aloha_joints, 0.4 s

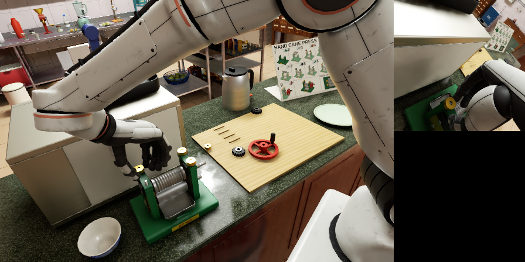R joints -32 27 92 -63 95 92, 584 179 190, -4 0 -100, 21 -98 0, 28, tips 21 42 176, 30 93 179, 6 90 177, -18 92 173, -40 94 155. Torso joints 507. Base. Camera 124 413 626, 58 -59 -56, -75 -66 -9
[-0.562, 0.463, 1.609, -1.097, 1.663, 1.612, 0.20, 0.021, 0.042, 0.176, 0.030, 0.093, 0.179, 0.006, 0.090, 0.177, -0.018, 0.092, 0.173, -0.040, 0.094, 0.155, 0.507, 0.000, 0.000, 0.000]

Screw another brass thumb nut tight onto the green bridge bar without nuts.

[-0.534, 0.431, 1.659, -1.094, 1.548, 1.552, 0.19, 0.022, 0.043, 0.177, 0.030, 0.091, 0.178, 0.006, 0.090, 0.178, -0.018, 0.092, 0.172, -0.040, 0.094, 0.155, 0.507, 0.000, 0.000, 0.000]
